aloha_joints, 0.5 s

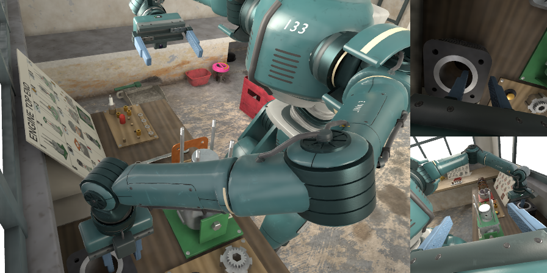R joints 80 78 -77 135 -30 37 -62, 315 -87 1069, 1 97 -26, 100 -1 -1, 110. L joints 95 31 -117 81 -81 67 -39, 529 183 809, 0 0 -100, -100 -6 0, 41. Torso joints 339. Base. Camera 563 511 1366, -39 -67 -63, -89 45 6
[1.665, 0.536, -2.044, 1.409, -1.411, 1.168, -0.687, 0.37, 1.395, 1.359, -1.345, 2.359, -0.530, 0.648, -1.082, 1.00, 0.339, 0.000, 0.000, 0.000]

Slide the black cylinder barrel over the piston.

[1.666, 0.536, -2.044, 1.410, -1.411, 1.169, -0.687, 0.14, 1.395, 1.358, -1.345, 2.359, -0.530, 0.648, -1.081, 1.00, 0.339, 0.000, 0.000, 0.000]
